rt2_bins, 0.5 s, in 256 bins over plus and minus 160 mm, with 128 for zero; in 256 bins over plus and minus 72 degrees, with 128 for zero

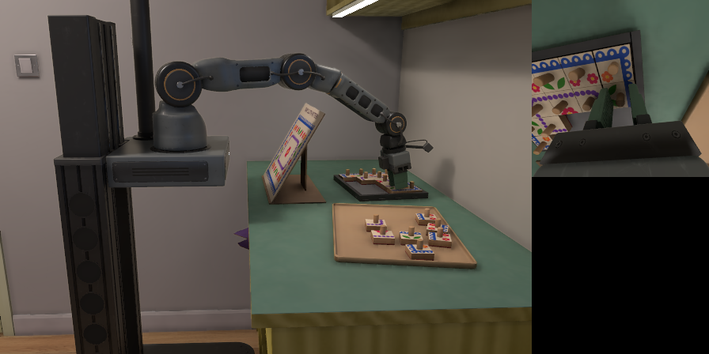R 698 143 45, 20 2 -98, 12 -99 0, 28. Base. Camera 238 -1207 406, 4 97 -24, 100 -4 0

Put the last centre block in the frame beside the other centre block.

0 119 108 157 128 128 139 180 128 128 128
